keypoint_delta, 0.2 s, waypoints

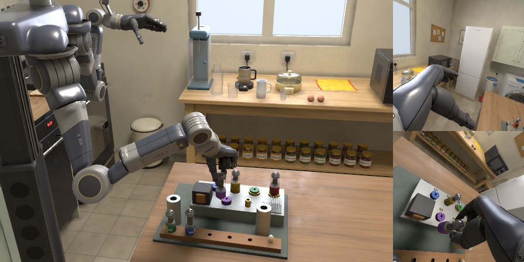R 65 623 1000, 15 99 -8, 47 0 88, 14, tips 15 25 124, 16 64 126, 7 45 63, -10 43 56, -22 42 51. L -175 286 1519, 67 55 -50, -73 38 -57, 96, tips 15 12 123, 21 -106 124, 4 -106 125, -13 -107 122, -28 -104 102. Base. Camera 797, -1 42 91, 100 2 0

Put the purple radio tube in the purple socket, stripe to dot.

R503499506512501518493501496t501511497i501489497m500500500r500499500l500500500 L500500500 B500500500
